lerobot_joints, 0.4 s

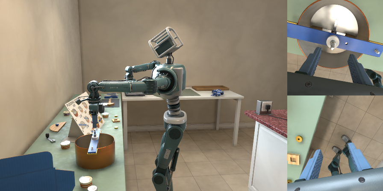R joints 108 68 -109 115 -84 86 85, 400 -307 209, -1 0 -100, -63 -78 1, 54. L joints 114 82 -115 70 93 -91 3, 398 619 218, 0 0 -100, 27 -96 0, 56. Torso joints 489. Base. Camera -54 1792 654, 15 -96 -22, -99 -15 1
{"right_j1.pos": 108.0, "right_j2.pos": 67.6, "right_j3.pos": -108.8, "right_j4.pos": 114.9, "right_j5.pos": -84.1, "right_j6.pos": 85.8, "right_j7.pos": 84.8, "right_grip.pos": 49, "left_j1.pos": 114.4, "left_j2.pos": 81.8, "left_j3.pos": -115.0, "left_j4.pos": 69.7, "left_j5.pos": 93.3, "left_j6.pos": -90.5, "left_j7.pos": 2.7, "left_grip.pos": 51, "t1.pos": 489.2, "forward.pos": 0.0, "left.pos": 0.0, "turn_left.pos": 0.0}

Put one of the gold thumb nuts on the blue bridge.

{"right_j1.pos": 98.8, "right_j2.pos": 47.4, "right_j3.pos": -110.0, "right_j4.pos": 101.0, "right_j5.pos": -85.9, "right_j6.pos": 75.6, "right_j7.pos": 59.8, "right_grip.pos": 49, "left_j1.pos": 117.3, "left_j2.pos": 87.4, "left_j3.pos": -110.2, "left_j4.pos": 94.1, "left_j5.pos": 91.7, "left_j6.pos": -97.3, "left_j7.pos": 22.0, "left_grip.pos": 51, "t1.pos": 488.4, "forward.pos": -0.1, "left.pos": 0.1, "turn_left.pos": 0.0}
